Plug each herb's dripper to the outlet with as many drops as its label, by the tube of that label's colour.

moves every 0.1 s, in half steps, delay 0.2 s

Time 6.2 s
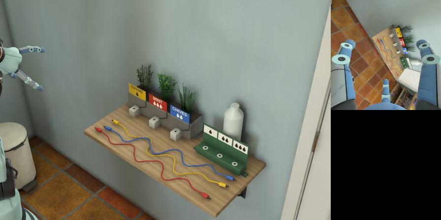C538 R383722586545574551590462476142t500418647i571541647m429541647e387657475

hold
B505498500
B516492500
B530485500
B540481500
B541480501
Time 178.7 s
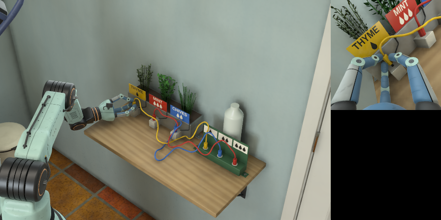C538 R464811653592499538516592465013t500484647i515507647m489503644e406742578

R500510500t500537471i457478456m536482465
R500514500t500539468i455475449m538482458
R500516500t500536470m536488461
R499520502t500536471m535490463
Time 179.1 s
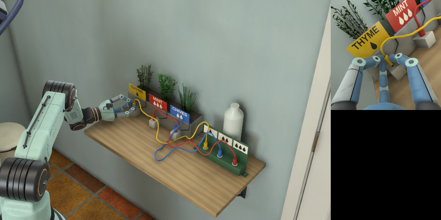C538 R464811653592498538516592465008t500488644i512509646m493494640e406742578

R498524504
R498528504
R498532504
R501534503
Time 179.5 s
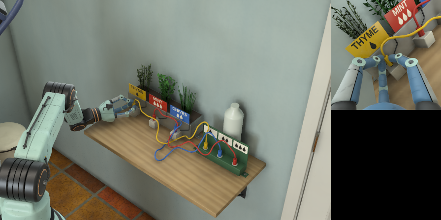C538 R464811653593498538517592466009t500487645i513508646m493493640e406743578

R501532503
R501534503
R501538503
hold
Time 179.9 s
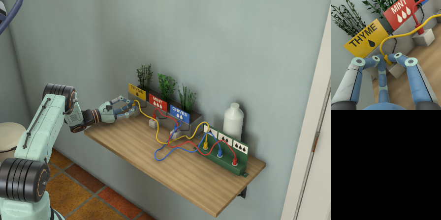C538 R463813653593497538517592466010t500486645i513506646m494492639e405745578

R501534503
R501526503
R501518503497500503500
R501510503
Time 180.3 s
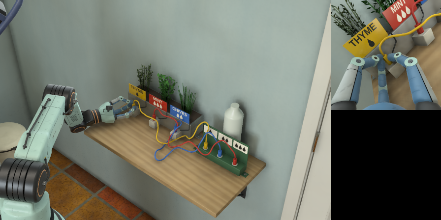C538 R463813653592497538517593466011t500485645i513505646m494491639e405745578

R501504503
R501504503
R501506503
hold
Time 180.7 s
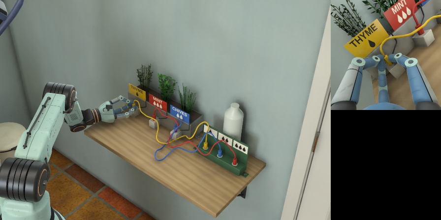C538 R463812653593498538516592465009t500487645i512508646m493492639e405743578

hold
Rt500533475i459476457m531490469
Rt500516489i476485480m516497488
Rt500494500i501500498m492511504
Rt500485502i512506501m480517507
Rt500484502i513507501
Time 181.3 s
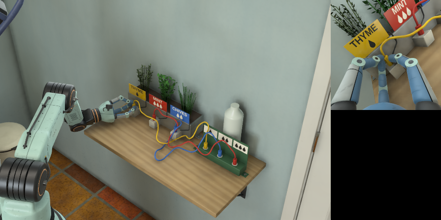C538 R463812653593498538516592465009t500487645i512508646m493492639e406743578

Rt500487502i513508501m484513505
Rt500496501i505503501m490512503
Rt500501500i501500500m493511502
Ri498499500m495512502
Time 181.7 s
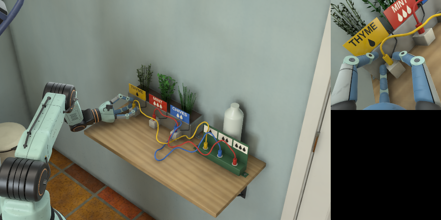C538 R463813653593499538516592465038t500471646i524514646m477505645e406744578

Rm496512502
R499504497m498512501
R496500494m499512500
R489496491m501512500
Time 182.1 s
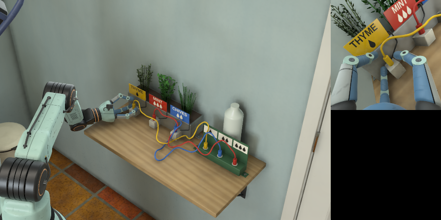C538 R464812653592499538515593465041t500471646i525514647m472510647e406743578

R479492487m503510499
R468482482498500499500m504507499
R454466476497500501500m505503499
R452454469493494506500m503495500
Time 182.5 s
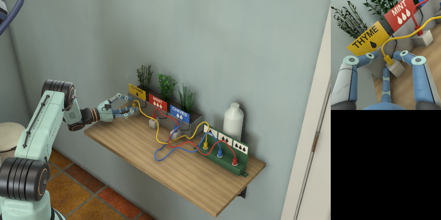C538 R461811652593499538515593465045t500472646i525514646m471520648e404740578

R461448464487486516500m502492500
R475444461482484523500m501492500
R487442460479482524500
R492446462480482522500
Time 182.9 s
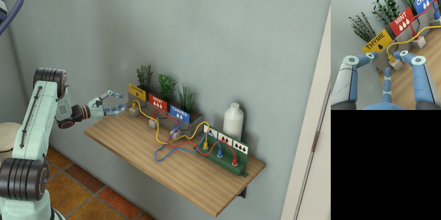C538 R452802646590506543512591461042t500472646i525514646m475519647e401723575

R495452465481484520500m500499500
R497458471484488517500
R498462473486492512500
R498472480493494506500
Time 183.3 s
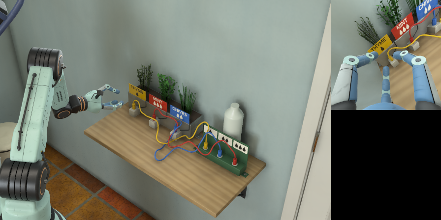C538 R449791638581527552503586449040t500472646i524514646m476515647e403698563

R499488491497498503500
hold
hold
hold
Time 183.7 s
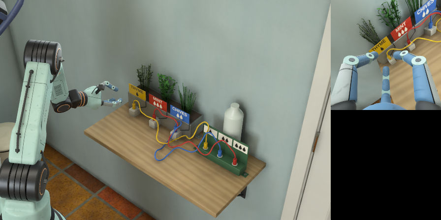C538 R449786633576535554501583444040t500472646i524514646m476514647e405688556

hold
hold
hold
hold
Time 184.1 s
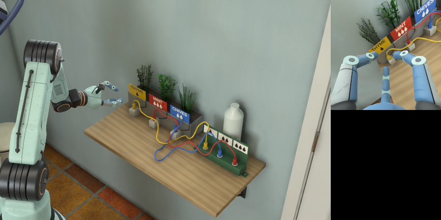C538 R449786634577536553501583444040t500472646i524514646m476514647e405688556

hold
hold
hold
hold
